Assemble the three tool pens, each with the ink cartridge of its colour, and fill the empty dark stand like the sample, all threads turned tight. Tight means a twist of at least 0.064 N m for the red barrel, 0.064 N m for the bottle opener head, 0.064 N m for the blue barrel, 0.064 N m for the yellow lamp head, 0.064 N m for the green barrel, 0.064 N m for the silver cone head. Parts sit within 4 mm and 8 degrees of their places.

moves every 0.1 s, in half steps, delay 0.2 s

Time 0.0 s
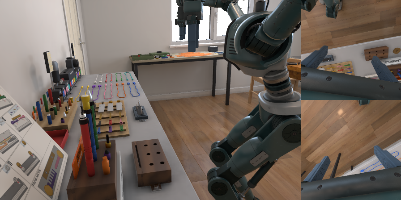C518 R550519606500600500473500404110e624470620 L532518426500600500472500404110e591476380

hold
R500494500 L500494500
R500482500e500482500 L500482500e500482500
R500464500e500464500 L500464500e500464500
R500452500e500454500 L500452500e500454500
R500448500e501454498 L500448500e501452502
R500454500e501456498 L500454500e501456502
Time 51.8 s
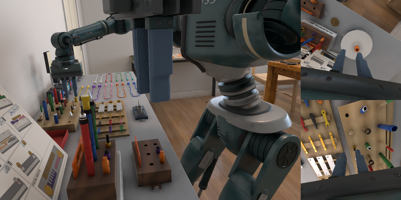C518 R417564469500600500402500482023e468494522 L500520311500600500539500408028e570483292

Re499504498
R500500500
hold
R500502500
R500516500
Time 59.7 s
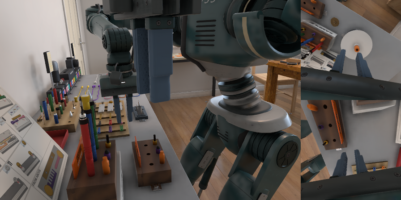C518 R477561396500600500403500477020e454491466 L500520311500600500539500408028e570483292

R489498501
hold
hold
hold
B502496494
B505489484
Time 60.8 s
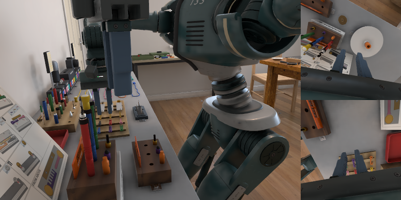C518 R462559410500600500402500482020e452490483 L487520322500600500533500405028e555483298

B512470458
B511475464
B508481473
B505489484
hold
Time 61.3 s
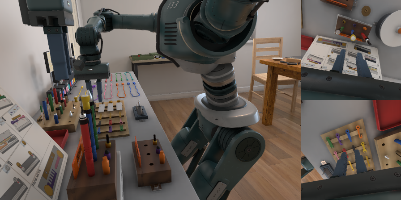C518 R449559440500600500400500498020e451490513 L460520349500600500517500402028e524483314

hold
R477500506500498500500 B500500500
R452498519500494500500
R426498530500492500500
R411498532500490500500
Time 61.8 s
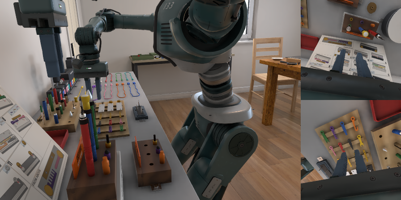C518 R446559445500600500400500500020e452490519 L456520354500600500515500401028e519483317

R402498535500490500500
R401498537500490500500
R401496537500490500500
R402496535500490500500
R402498535499488502500
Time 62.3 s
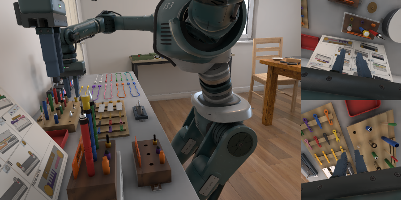C518 R419559456500600500400500491020e452493522 L455520355500600500514500401028e518483318

R406498534499488502500
R425496528499492502500
R446498519499494502500
R470500510
hold
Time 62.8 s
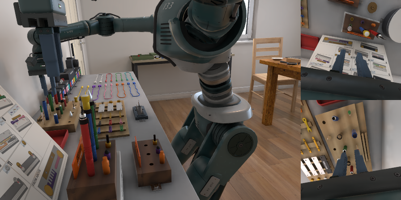C518 R396558465500600500402500482020e451495515 L455520355500600500514500401028e518483318

R500500500502500501500
hold
R500502500
R500512500
R500526500
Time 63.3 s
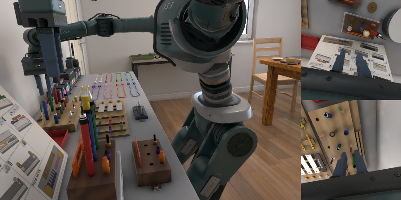C518 R394558466500600500402500481020e451495514 L455520355500600500514500401028e518483318

R500534500
R500532500
R501526498
R501518498
R500510500
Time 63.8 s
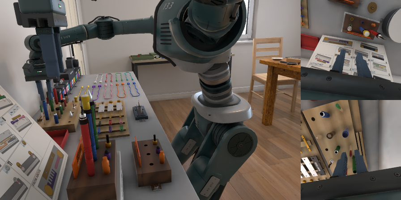C518 R394564466500600500402500481020e451499514 L455520355500600500514500401028e518483318

R500504500
R500502500
R500502500500500500480
R500500500
hold
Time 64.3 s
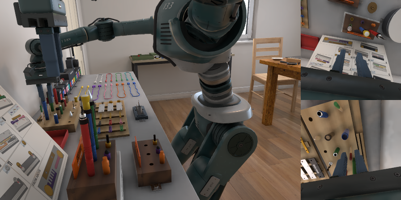C518 R394567466500600500402500481020e451500513 L455520355500600500514500401028e518483318

hold
hold
hold
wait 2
R500478500
R500452500
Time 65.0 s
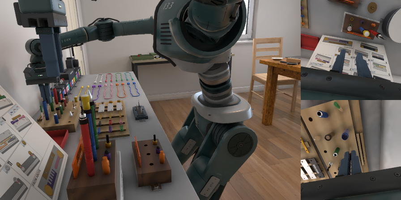C518 R394567466500600500402500481005e451500513 L455520355500600500514500401028e518483318

R501426502
R502412509
R505410526
R511420547
R517446570
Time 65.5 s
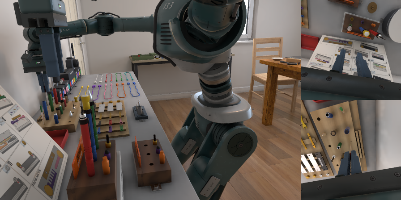C518 R394553466500600500402500481005e451493515 L455520355500600500514500401028e518483318

R520476585e524480580
R521508590e526496581
R519530581e525510570
R514544552e516520544
R505544525e508518521
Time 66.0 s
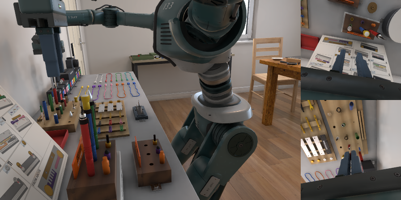C518 R398541485499600500402499481005e456486533 L455520355500600500514500401028e518483318

R502528507
hold
hold
hold
R498506499
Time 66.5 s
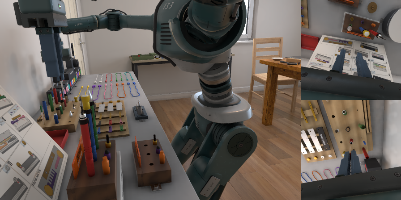C518 R400550492500600500402500481005e458490540 L455520355500600500514500401028e518483318

R496512499
R496520499
R498522499
R500524500498500499500
R500524500
R500520500
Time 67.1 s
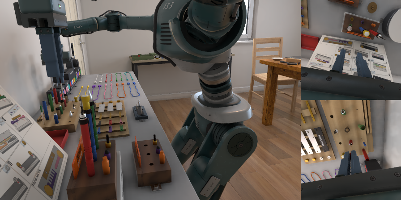C518 R400554492500600500402500481005e458492539 L455520355500600500514500401028e518483318

R498516499
R500514500
R500514500
R500520500
R500524500
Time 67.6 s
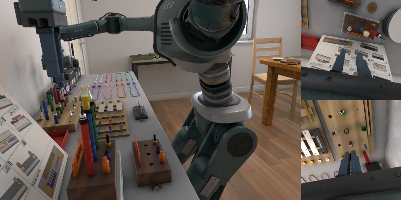C518 R399557492500600500402500481005e458494539 L456520355500600500514500401028e518483318

hold
hold
R499522502
hold
R498502501
hold
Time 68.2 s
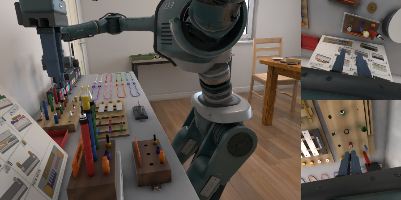C518 R399558492500600499402500481005e458494539 L456520355500600500514500401028e518483318

hold
hold
hold
R498500499500500500510
hold
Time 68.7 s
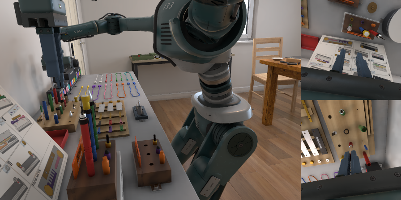C518 R399558492500600500402500481005e458494539 L455520355500600500514500401028e518483318

hold
R500500500
R502496501
R503482503
R503470503
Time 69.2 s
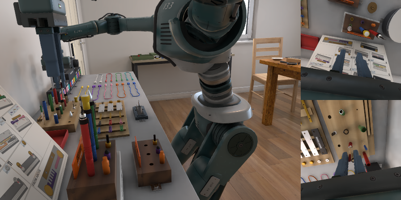C518 R399558492500600500402500481015e457494538 L455520355500600500514500401028e518483318

R501468502
R502474501502500501486
R500484500
hold
R500504500
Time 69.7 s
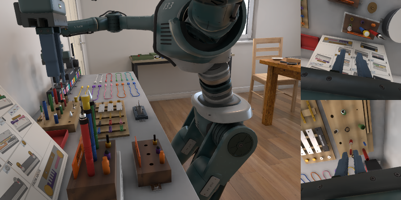C518 R400551492500600500402500481009e458491539 L455520355500600500514500401028e518483318

R500510500
R500518500
R500522500
R500532500
R500542500
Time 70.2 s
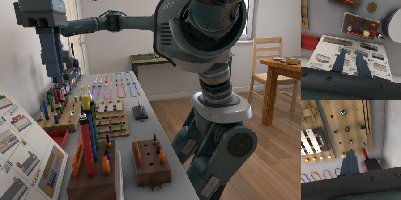C518 R400552492500600500402500481000e458491539 L455520355500600500514500401028e518483318

R501546502
R503546503
R503546503
R501546502
R501546502
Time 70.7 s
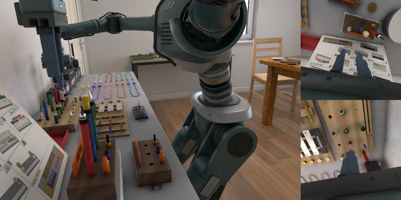C518 R399557492499600500402499481000e458494539 L456520354500600500514500401028e518483318

R503546503
R503548503
R501546502
hold
hold
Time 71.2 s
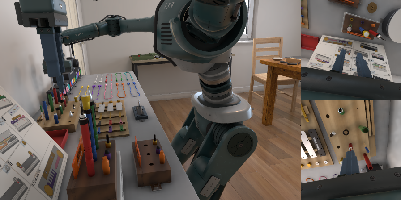C518 R399563492499600500402499481000e457496539 L456520355500600500514500401028e518483318

hold
R503512503501500496523
R503494503501496496500
R501478502499474498500
R499462502498450499500
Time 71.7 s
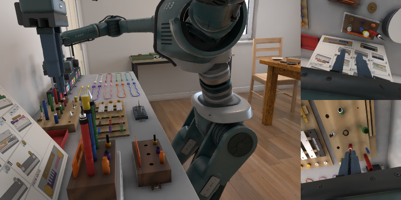C518 R399563492500600500402500481008e457497538 L456520355500600500514500401028e518483318

R494464505500438500500
R484476510500432500500
R471490520498420499500
R462500530498408499500
R459506533500402500500
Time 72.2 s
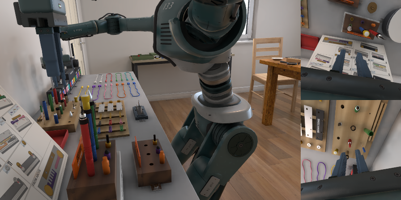C518 R397556494500600500424500435023e458494539 L455520355500600500514500401028e518483318

R459508532500404500500
R467508526500422500500
R476506518500444500500
R487502509500470500500
R497500503500490500500
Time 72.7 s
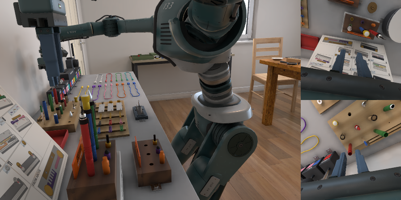C518 R387558502500600500497500400023e455497533 L455520355500600500514500401028e518483318

hold
hold
R500518500
R500536500
R500544500
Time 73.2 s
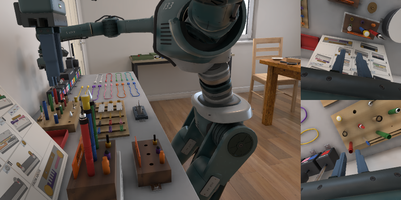C518 R387558503500600500501500400023e455497533 L455520355500600500514500401028e518483318

R500540500
R500532500
R500520500
R501510498
R500506500
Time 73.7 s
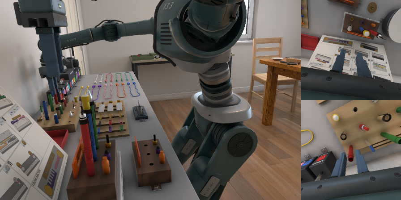C518 R387568503500600500501500400023e455502532 L455520355500600500514500401028e518483318

hold
hold
R500500500500500500477
hold
hold
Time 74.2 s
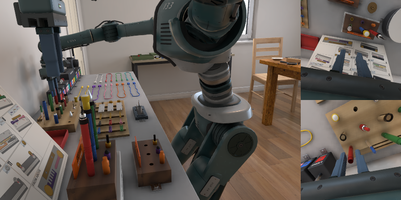C518 R387569503500600500501500400023e455502532 L455520355500600500514500401028e518483318

hold
hold
hold
R500476500
R500448500500498500500e502466507
R501422498500486500500
